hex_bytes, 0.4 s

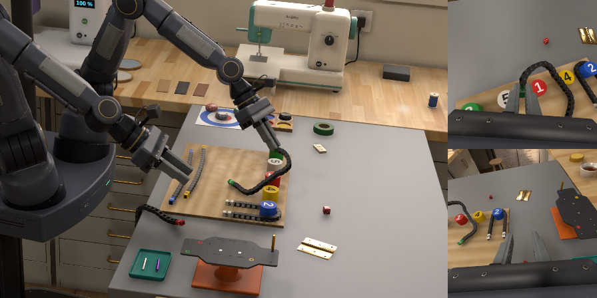R -34 761 1478, 82 56 -7, -14 8 -99, 30. L 186 807 1767, 57 74 -35, -53 0 -85, 9. Camera 1789, 3 42 90, 100 -7 0

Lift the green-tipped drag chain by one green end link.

888699AB183C651900B918464AC8CCAAF7FB4EFFFF
